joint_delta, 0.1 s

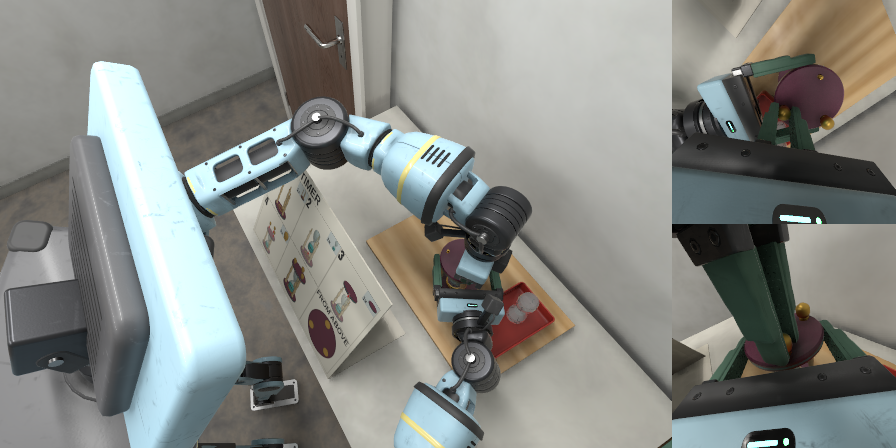R joints 83 -1 -57 58 -68 37 113, 613 188 133, 16 98 -14, 99 -17 -1, 95. L joints 128 22 -102 68 -76 88 11, 609 152 163, 0 1 -100, 56 83 0, 17. Torso joints 420. Base. Camera 402 -124 886, -4 50 -86, 99 -9 -10

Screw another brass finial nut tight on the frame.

R500500500500499500498489 L488504523505480511216494
